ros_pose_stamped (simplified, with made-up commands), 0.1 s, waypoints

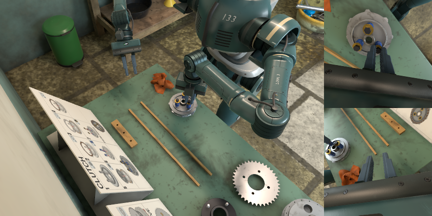R 417 -129 121, 33 68 -65, 90 -44 -1, 22. L 303 92 66, 1 0 -100, -53 85 -1, 11. Base. Camera 788 506 889, -37 -45 -81, -77 64 0
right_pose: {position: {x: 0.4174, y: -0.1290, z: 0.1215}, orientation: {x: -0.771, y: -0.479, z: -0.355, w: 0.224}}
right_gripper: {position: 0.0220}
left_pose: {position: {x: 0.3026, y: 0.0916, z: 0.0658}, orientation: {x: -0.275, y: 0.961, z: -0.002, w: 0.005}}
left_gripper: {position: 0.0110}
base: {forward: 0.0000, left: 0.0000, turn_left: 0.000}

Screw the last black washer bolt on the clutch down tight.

right_pose: {position: {x: 0.4176, y: -0.1286, z: 0.1217}, orientation: {x: -0.771, y: -0.479, z: -0.355, w: 0.224}}
right_gripper: {position: 0.0229}
left_pose: {position: {x: 0.3021, y: 0.0917, z: 0.0650}, orientation: {x: -0.006, y: 1.000, z: 0.001, w: 0.004}}
left_gripper: {position: 0.0000}
base: {forward: 0.0001, left: 0.0004, turn_left: 0.000}
